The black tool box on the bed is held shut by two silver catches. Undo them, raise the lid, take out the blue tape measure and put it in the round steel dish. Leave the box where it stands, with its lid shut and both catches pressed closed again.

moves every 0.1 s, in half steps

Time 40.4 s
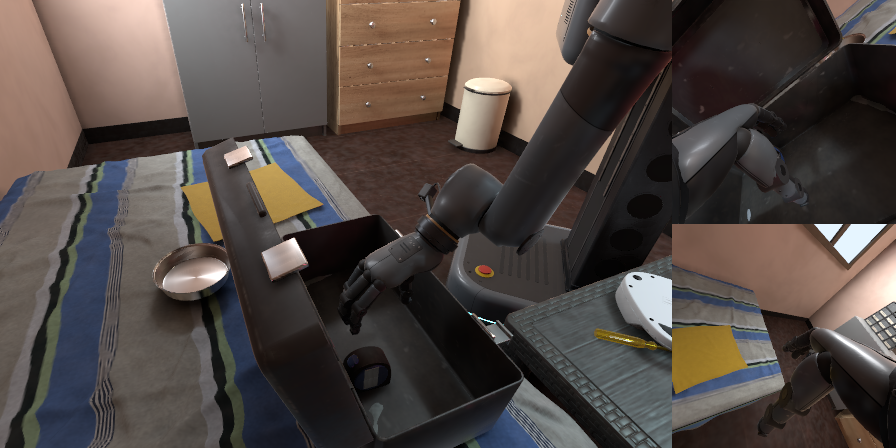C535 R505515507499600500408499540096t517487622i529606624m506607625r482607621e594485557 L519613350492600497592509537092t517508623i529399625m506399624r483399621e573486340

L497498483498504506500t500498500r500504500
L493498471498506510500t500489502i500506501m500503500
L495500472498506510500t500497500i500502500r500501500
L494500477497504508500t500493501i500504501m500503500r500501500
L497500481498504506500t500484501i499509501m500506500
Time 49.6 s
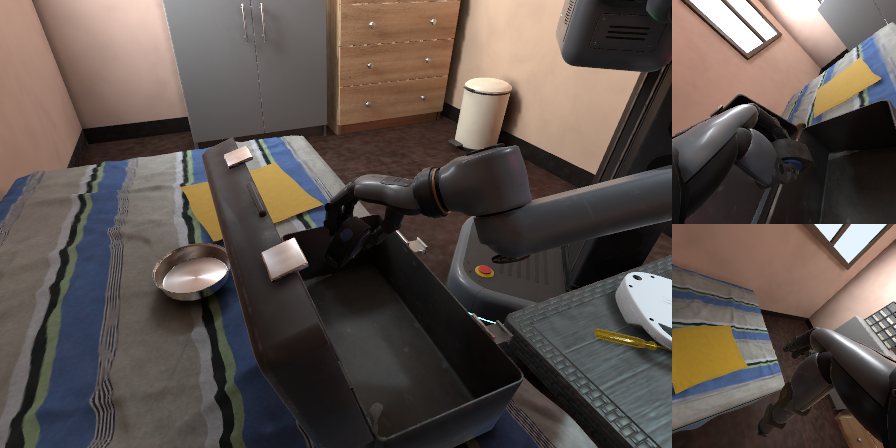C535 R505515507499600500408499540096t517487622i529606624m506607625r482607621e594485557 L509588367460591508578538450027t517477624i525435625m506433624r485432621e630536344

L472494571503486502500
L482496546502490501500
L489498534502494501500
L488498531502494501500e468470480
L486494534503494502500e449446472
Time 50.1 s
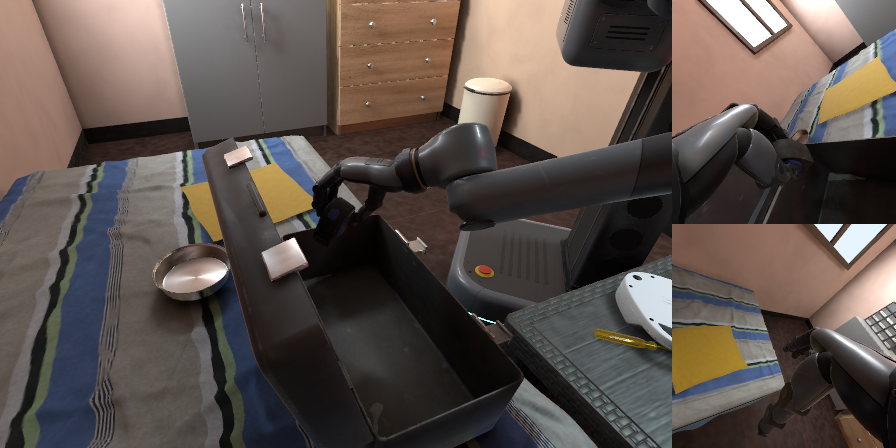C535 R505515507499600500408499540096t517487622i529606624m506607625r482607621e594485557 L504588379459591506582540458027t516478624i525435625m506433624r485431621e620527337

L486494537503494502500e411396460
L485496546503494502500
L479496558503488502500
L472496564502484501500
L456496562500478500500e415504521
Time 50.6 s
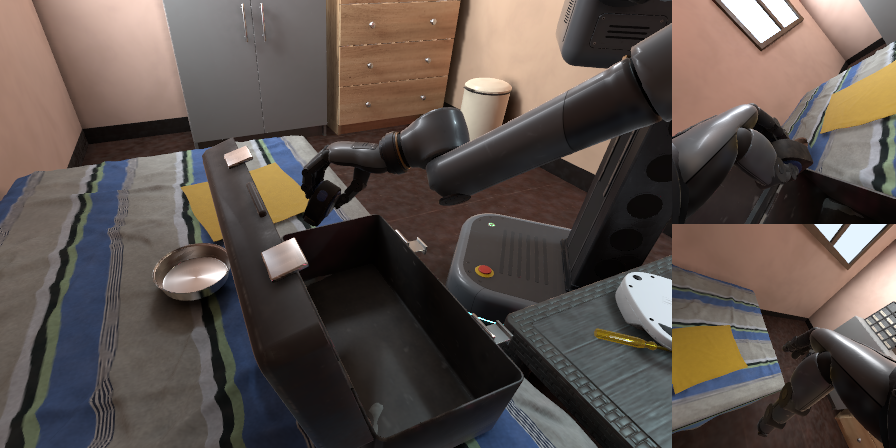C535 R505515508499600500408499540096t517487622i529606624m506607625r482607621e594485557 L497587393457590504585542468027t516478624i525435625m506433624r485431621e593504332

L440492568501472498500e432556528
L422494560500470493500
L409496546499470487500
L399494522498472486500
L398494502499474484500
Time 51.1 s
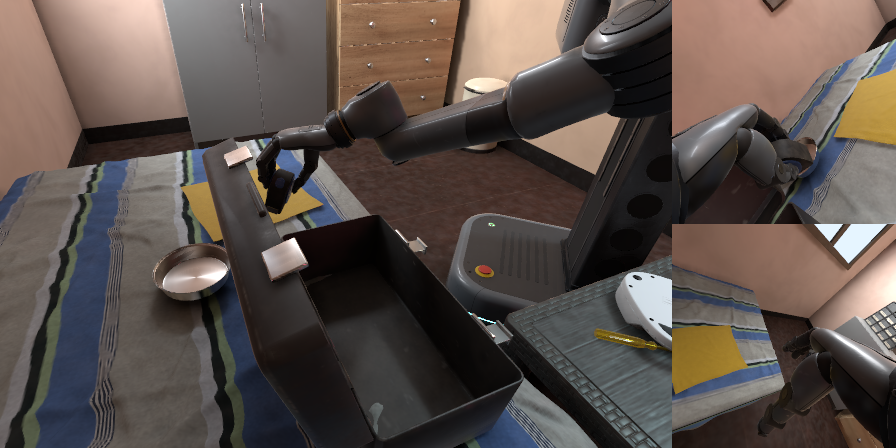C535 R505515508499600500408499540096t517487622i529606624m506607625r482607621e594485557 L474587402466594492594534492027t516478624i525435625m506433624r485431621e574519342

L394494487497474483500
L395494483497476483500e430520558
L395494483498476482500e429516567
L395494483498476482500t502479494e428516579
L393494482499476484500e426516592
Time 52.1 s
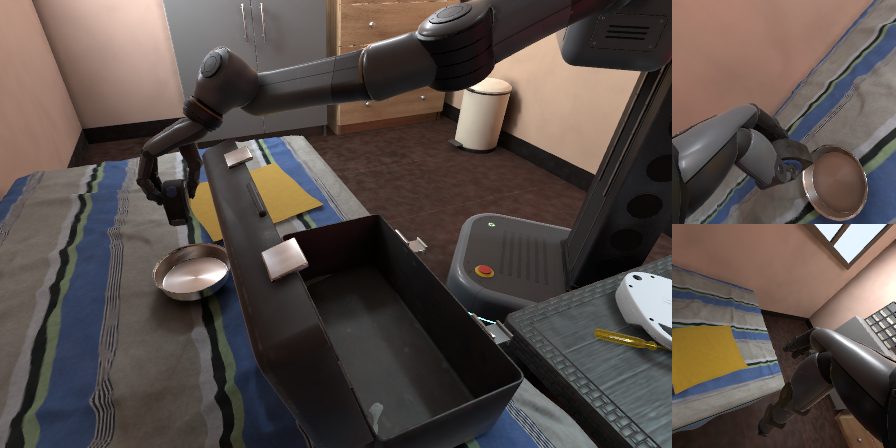C535 R505515508499600500408499540096t517487622i529606624m506607625r482607621e594485557 L430587392498598481596508529027t517477623i525435625m506433625r485431621e540524383

hold
hold
hold
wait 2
L500496503
hold
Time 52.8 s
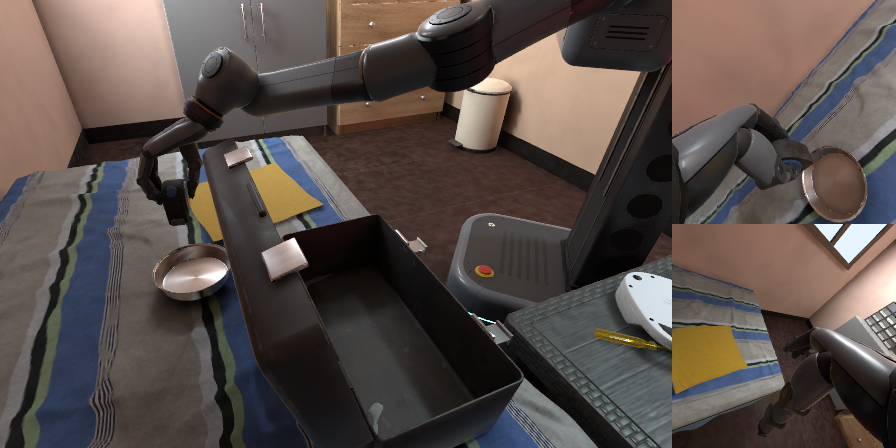C535 R505515507499600500408499540096t517487622i529606624m506607625r482607621e594485557 L430588392497598481596509528027t517477623i525435625m506433625r485431621e540525384

hold
hold
R502502501 L500500500
R502512501e500514500 L500510500e500512500
R502528501e500530500 L500526500e500530500
R500544500e500542500 L500540500e500542500
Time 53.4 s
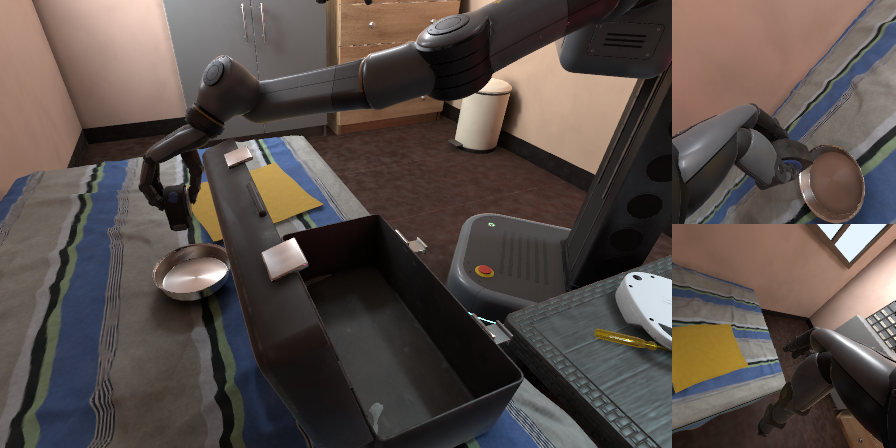C535 R505518508499600500408499540096t517487622i529606623m506607625r482607621e594488557 L430591392497598481596509528027t517477623i525435625m506433625r485431621e540528384

R500552500e502546501 L500550500e499546504
R500548500e500546500 L500548500e500544503
R502544501e500544500 L502542501e500544500
R503542500e500544500 L500538500e500542500
R503542500e500542500 L500538500e500542500
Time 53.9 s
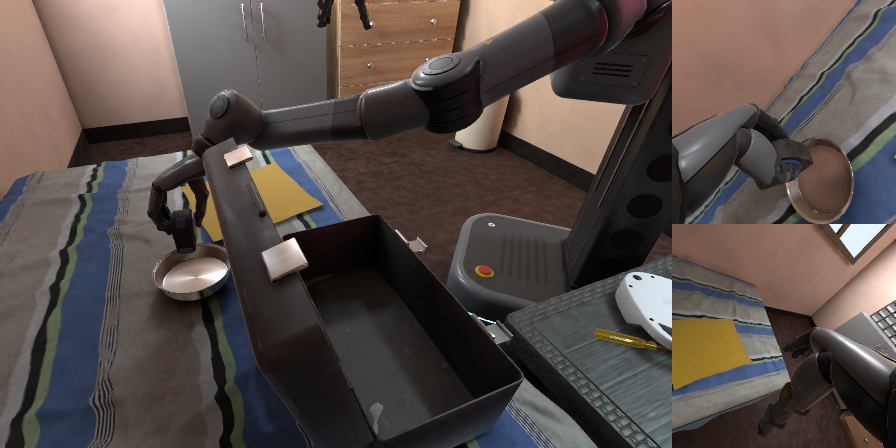C535 R505532508499600500408499540096t517487622i529606623m506607625r482607621e594500557 L430605392497598481596509528027t517477623i525435625m506433625r485431621e540540385

R500534500e498540499 L500532500e500540497
R500520500e500530497 L502520501e500530493
hold
L500496500
hold
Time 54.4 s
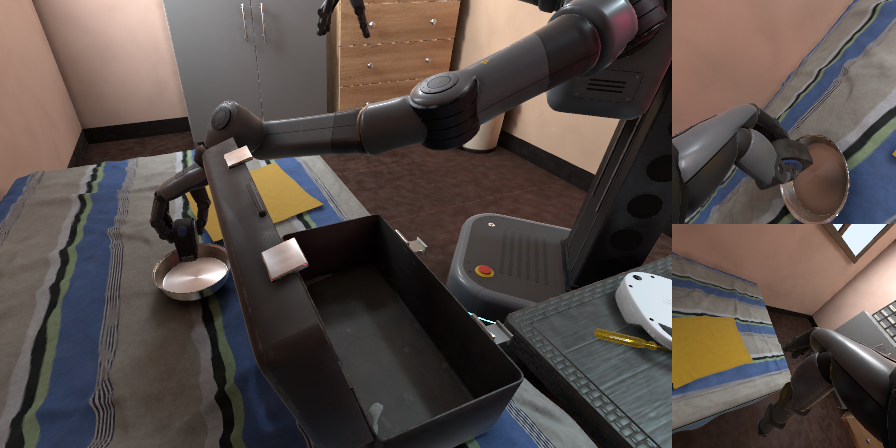C535 R505535507499600500408499540096t517487622i529606623m506607625r482607621e594506557 L429608392497598481596509528027t517477623i525435625m506433625r485431621e540546384

hold
hold
L501516498
L502536497
L502552497
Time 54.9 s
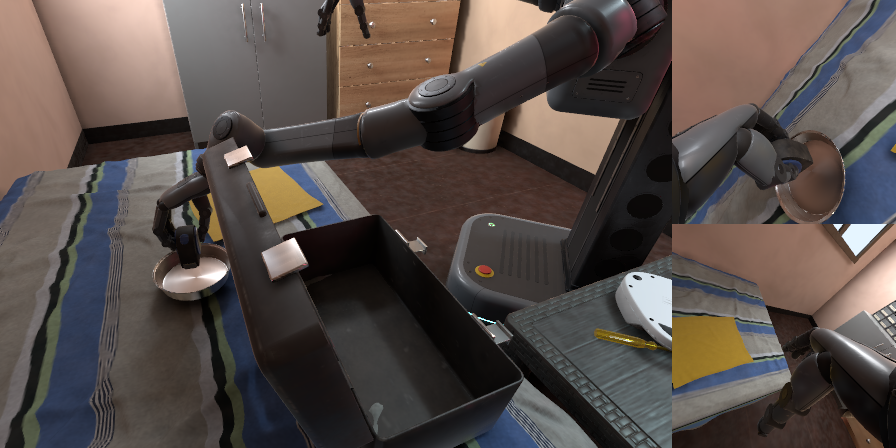C535 R505536507499600500408499540096t517487622i529606623m506607625r482607621e594506557 L430614392497598481596508528027t517477623i525435625m506433625r485431621e540547386

L502556497
L502546497
R502500501 L501534498
L501522498
L500514500t501484497i500508498m500504499r500502500
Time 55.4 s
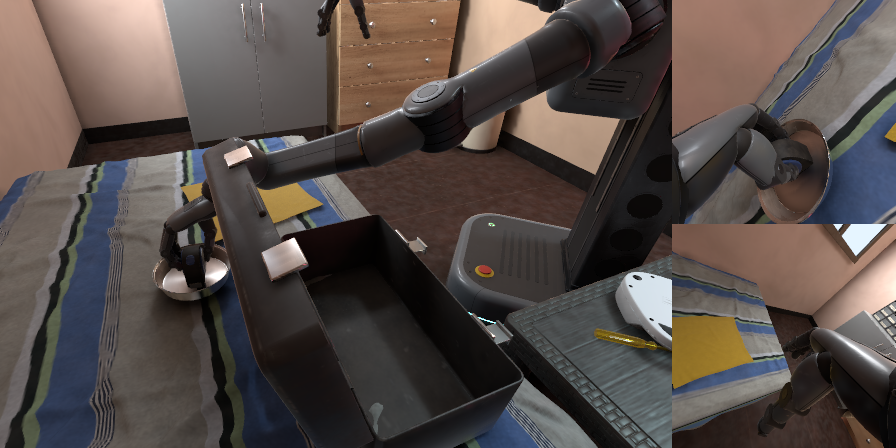C535 R505536508499600500408499540096t517487622i529606624m506607625r482607621e594506557 L430624391497598481596508528027t517477623i525435625m506433625r485431621e540551394

Lt500495499i500503499m500502499r500501500
Lt500501500i500499500m500499500r500499500
L500502500500498500500t500501500i500499500m500499500r500499500
Lt500501500i500498500m500498500r500498500
Lt500502500i500498500m500497500r500497500
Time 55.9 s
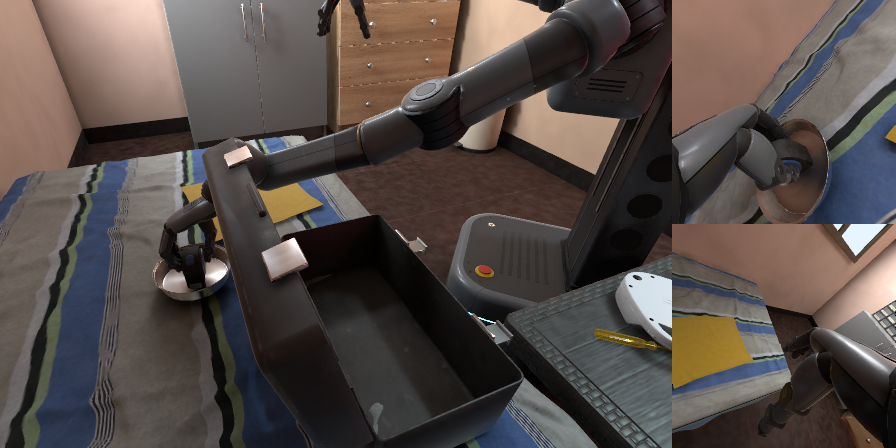C535 R505536508499600500408499540096t517487622i529606623m506607625r482607621e594506557 L430625391497598481595509529031t516480624i525433625m506431625r485430621e540551396

Lt500505500i501493500m500494500r499494500
Lt500510500i501488500m500489500r499490500
Li501487500m500489500r499490500
Lt500504500r499494500
hold
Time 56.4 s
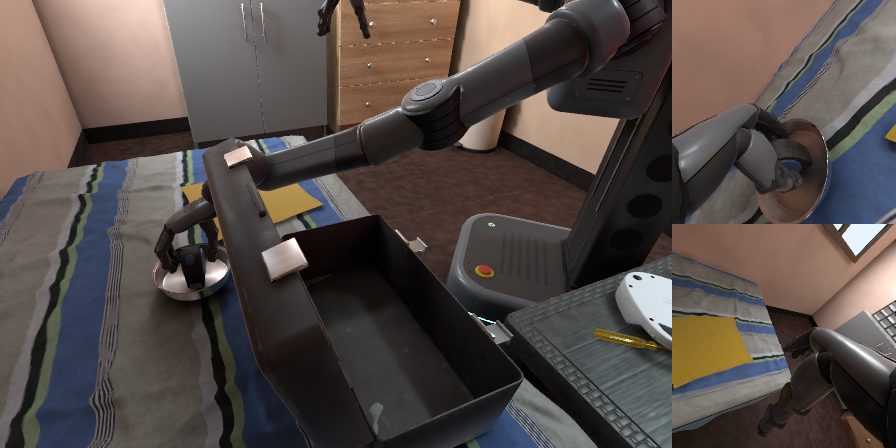C535 R505536508499600500408499540096t517487622i529606624m506607625r482607621e594506557 L430625391497598481595509529055t516489624i527418625m506418625r484418621e540551396

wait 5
L501500498
hold
hold
hold
R500496500 L500494500
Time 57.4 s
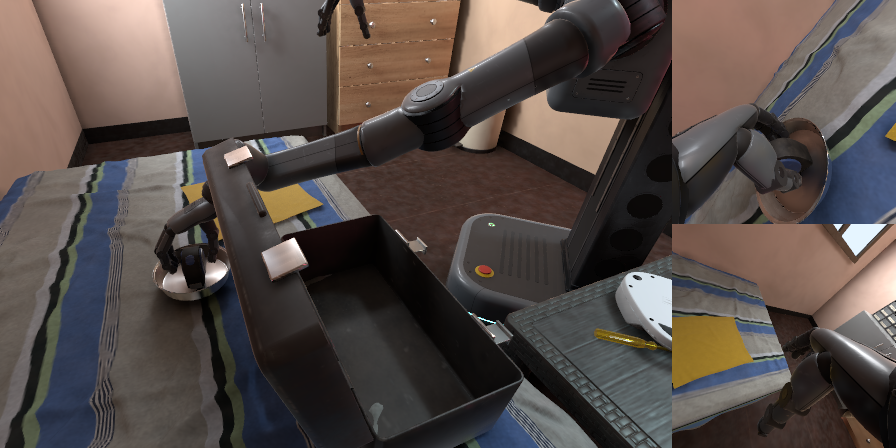C535 R505536508499600500408499540096t517487622i529606623m506607625r482607621e594506557 L430625391497598481595509529055t516489624i527418625m506418625r484418621e540551396

R500484500e500484500 L500482500e501482496
R500466500e500466500 L500468497e500464500
R500452500e500454500 L498452499e501454496
R502448501e498454499 L500446500e502458487
R500454500e500460500 L502454501e502462490
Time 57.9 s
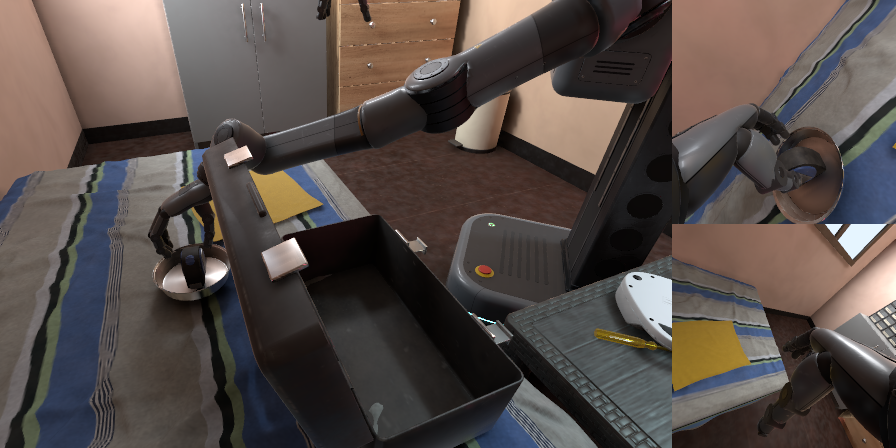C535 R505525508499600500408499540096t517487622i529606624m506607625r482607621e594498556 L430614391497598481595509529055t516489624i527418625m506418625r484418621e540543393

R500458500e500462500 L502460501e501462496
R500464500e500462500 L500464500e500460503
R501462498e500462500 L500462500e499460502
R501464498e500462500 L500462500e502462501
R500472500e500466503 L500472500e500466510
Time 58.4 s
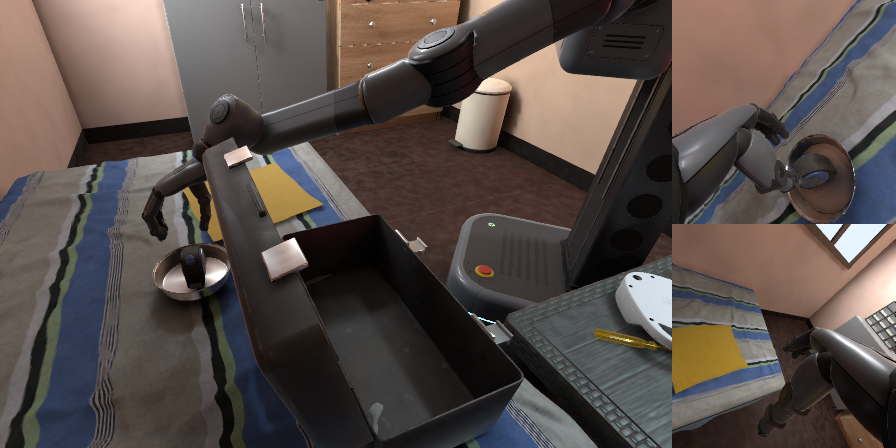C535 R505515507499600500408499540096t517487622i529606623m506607625r482607621e593488556 L430604391497598481595509529055t516489624i527418625m506418625r484418621e540533393

Re500480503 L500488500e500478514
Le501492508
hold
hold
hold
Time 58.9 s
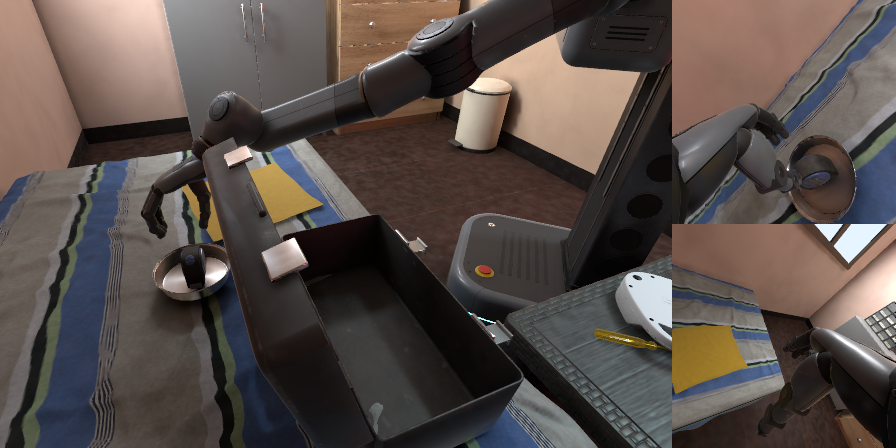C535 R505515508499600500408499540096t517487622i529606623m506607625r482607621e594485557 L430604391497598481595509529055t516489624i527418625m506418625r484418621e540530395

L508474503502502501500t501501500i500499500m500499500r500499500
L514446508502506504500t501502500i500498500m500498500r500498500
L521418508503508507500t500503500i500497500m500497500r500497500
R503498500 L528404512503508507500
L530396516503508507500t500504500i500497500m500496500r500496500
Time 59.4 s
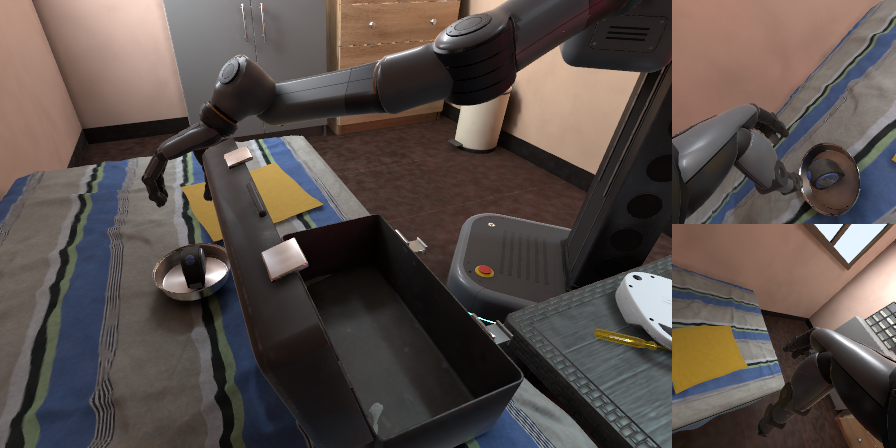C535 R505515507499600500408499540096t517487622i529606623m506607625r482607621e594485557 L435586394491598483596513524060t517492624i527415625m506415625r484415621e544526376

L530394516503508507500t500503500m500497500
R500500500 L530396513503510507500t500504500i500496500m500496500r500496500e520456441
L530400513503510507500e519454448
L529398515503508507500t500504500i500496500m500496500r500496500e517450455
L531398515504508505500e518456461
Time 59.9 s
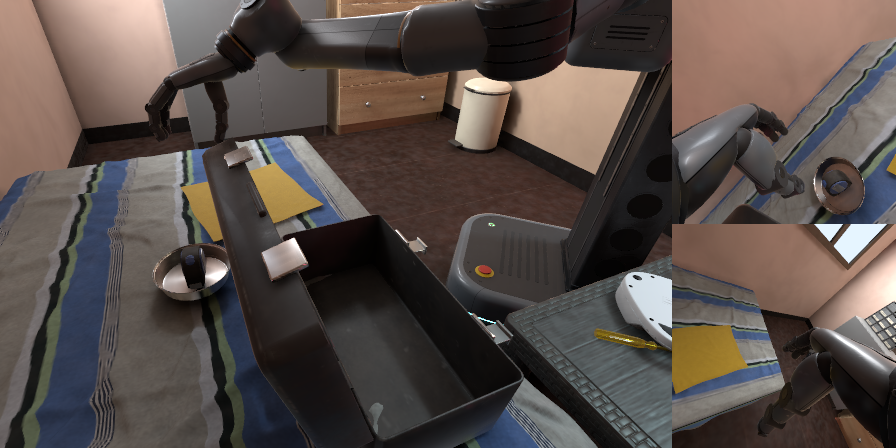C535 R505515507499600500408499540096t517487622i529606623m506607625r482607621e594485557 L441562397483597485597519517069t517496624i527410625m506410625r484410621e550515360

L533396509504508505500t500505500i500496500m500496500r500496500e519454462
L537402496504506505500m500497500r500497500e527446458
L543418469504502501500t500503500i500496500m500497500r500496500
L547438443507498497500m500498500r500498500
L548468421507492493500
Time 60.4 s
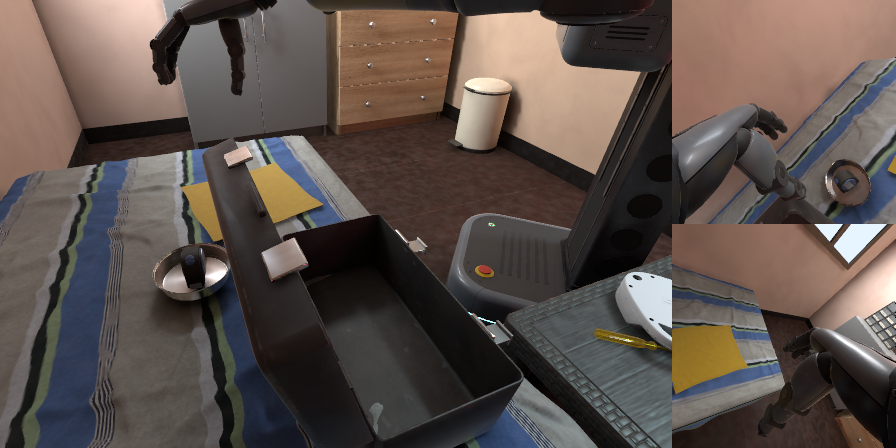C535 R505515508499600500408499540096t517487622i529606623m506607625r482607621e594485557 L453538390480598490597521515080t516501624i528405625m506405625r483405621e559501348

L546492410509488491500
L544506406508488489500
L542508405507488490500
L541510409507486490500e547358523
L543510408505486489500e535378537
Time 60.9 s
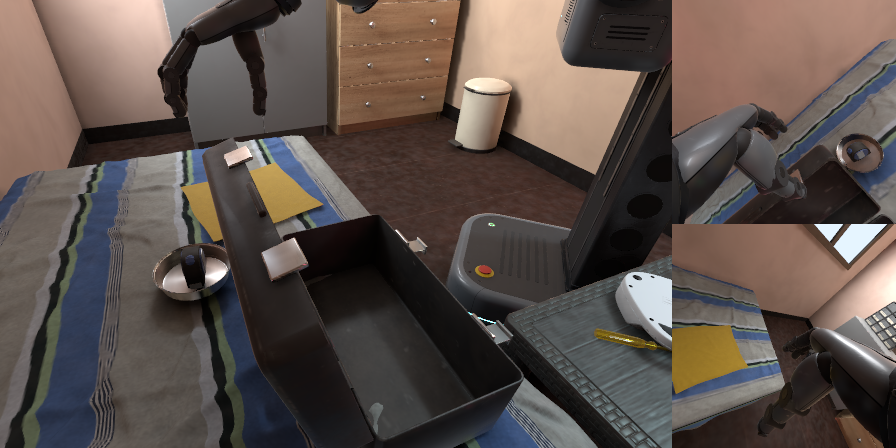C535 R505515508499600500408499540096t517487622i529606623m506607625r482607621e594485557 L465540366490599495595511528080t516502624i528405625m506405625r483405621e575471345

L540510404507486490500
L540512401507488490500
L537518402506490492500
L533522408
L524522424500496497500
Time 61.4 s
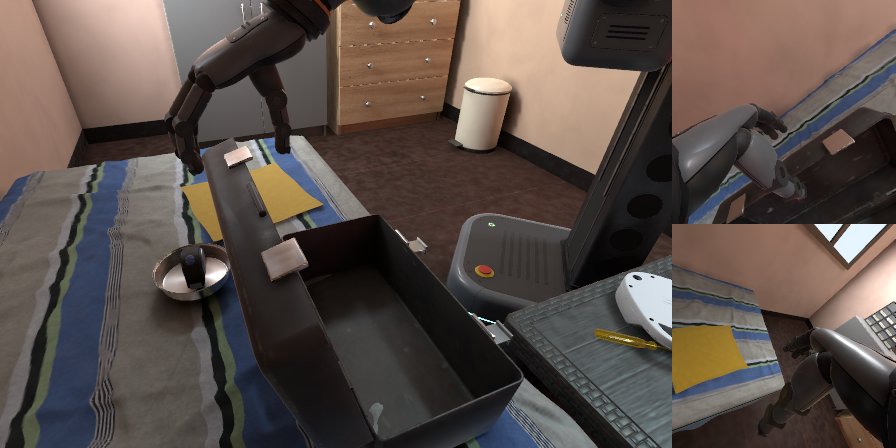C535 R505515508499600500408499540096t517487622i529606623m506607625r482607621e594485557 L475544341496600499593504536080t516502624i528405625m506405625r483405621e581456351

L517518444
L509512470
hold
hold
hold
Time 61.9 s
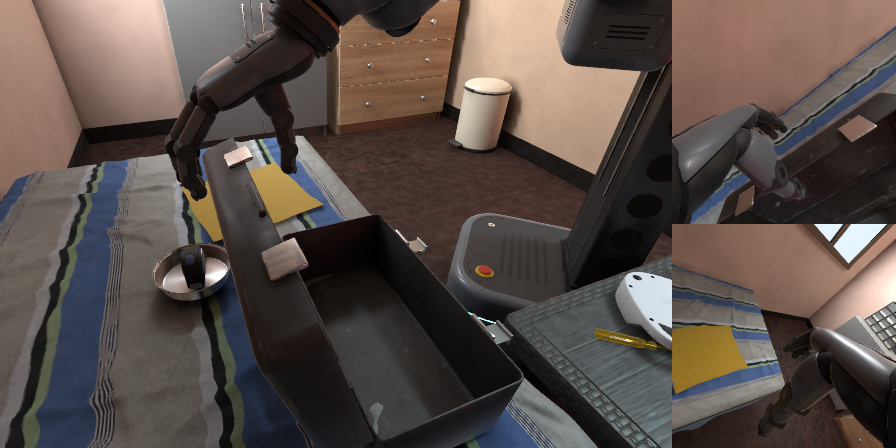C535 R505515507499600500408499540096t517487622i529606623m506607625r482607621e594485557 L477546335497600499593504537080t516502624i528405625m506405625r483405621e581456351

hold
L497534500503500492500t500498500i500501500m500502500r500502500
L494566501506500487500i500499500m500501500r500505500
L493582500506500485500t500492501i500503500m500502500
L496572499504500488500t500497500m500504500
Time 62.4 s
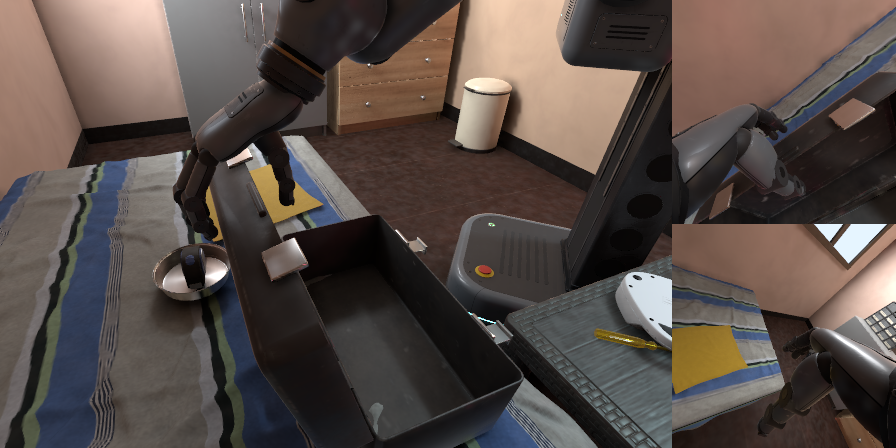C535 R505515507499600500408499540096t517487622i529606623m506607625r482607621e594485557 L476557335504600502593495537077t517499624i528405625m506406625r483409621e577465346

L508538503500500500500t500497500i499508500m500505500r500504500
L521504508494500513500i500503500m500505500
L535486512492500519500t500498500i500503500
L545488517493500520500t500499500i500499500m500501500r500500499e535458510
L551490518493500520500t500493500i500503500m500502500r500501500e550478491
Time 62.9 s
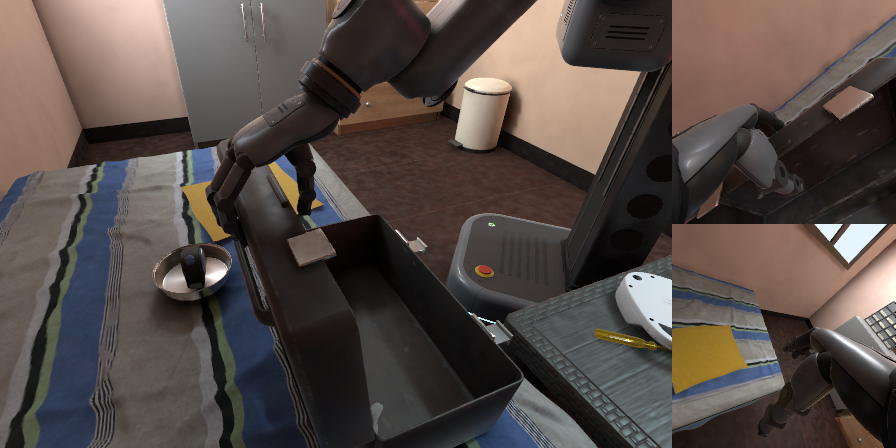C535 R505515508499600500408499540096t517487622i529606623m506607625r482607621e594485557 L482561337496600497593505537068t517495624i527410625m506411625r484411621e580461347

L554494521494500523500t501486499i500507500m500504499r500502500e556492483
L557496523493500524500t501483499i499510500m500505499r500503500e556496483
L562502524492500526500t500505500i500501500m500501500r500501500e554500486
L567504527491500530500
L568510528490500532500i500496499
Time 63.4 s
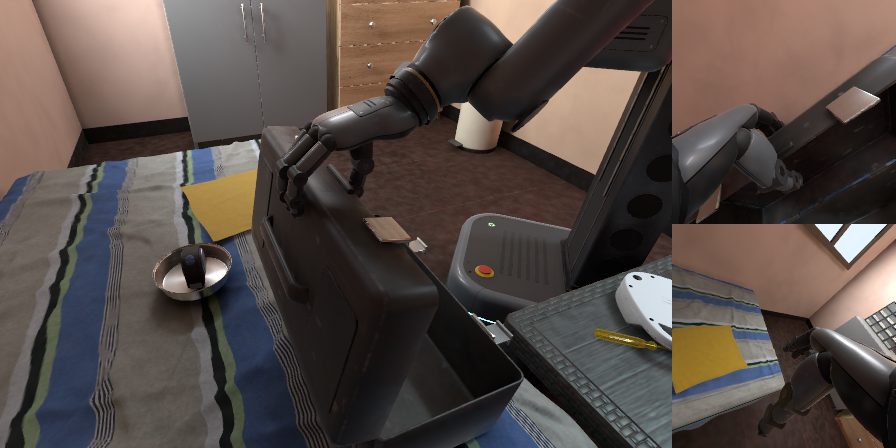C535 R505515507499600500408499540096t517487622i529606623m506607625r482607621e594485557 L499560344470595488588532535061t517491624i527413625m506413625r484413621e595459344

L570514529489500534500m500499500
L574522530490500532500
L578530532490500532500m500499500
L577540529489500529500
L575548528490500525500t500502500i500499501m500498500r500498500
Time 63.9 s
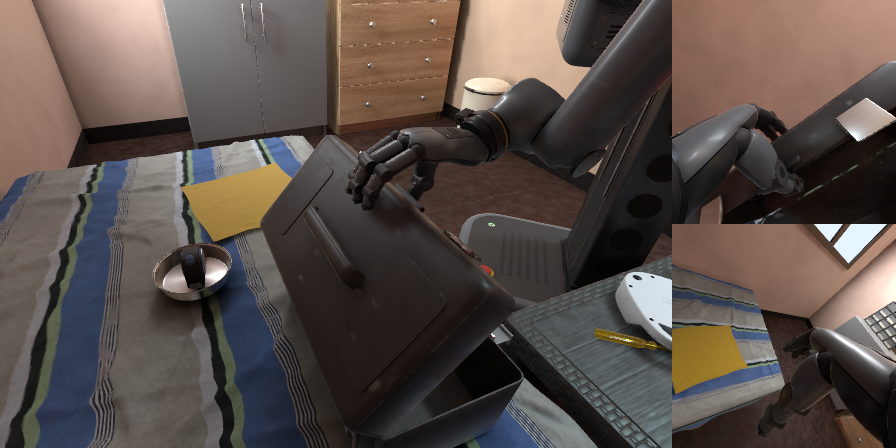C535 R505515508499600500408499540096t517487622i529606623m506607625r482607621e594485557 L518567352445581479575559530066t517494624i527412624m506412625r484412621e593464342

L569556527490500525500t500502500
L568562525490500525500t500503499i500498500m500498500r500498500
L557560523490498522500t500503500i500498500m500498500r500497500
L548556519493498517500t500503500i500497500m500497500
L537554514494498513500t500502500i500497500m500497500r500496500e467592501
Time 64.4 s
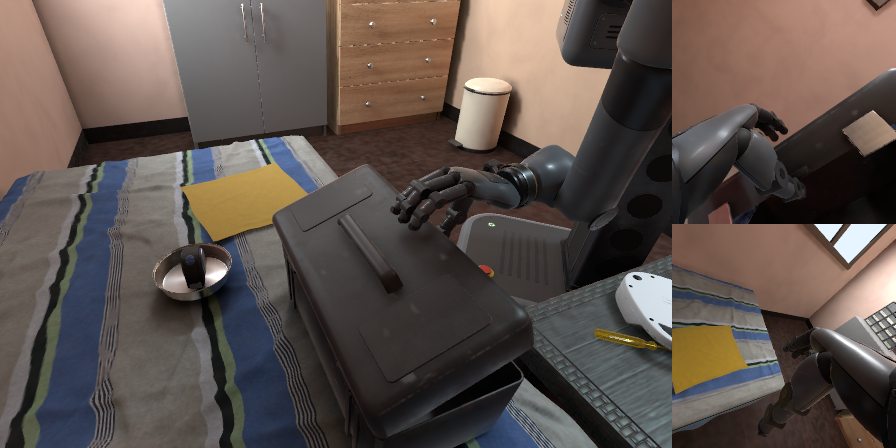C535 R505515507499600500408499540096t517487622i529606623m506607625r482607621e594485557 L533582358431567474563574525077t517502623i528408625m506408625r483408621e574488340

Re500502500 L531556512493498510500t500501500i500498500m500497500e488588499
L523554509494498508500t501501500i500497500m500496500r500496500e500582500
L514550505497500508500m500498500r500498500e506570502
L508542503497500508500t501500501i500497500m500497500r500498500e512558501
L506534502497500508500t500499501r500498500e513550502
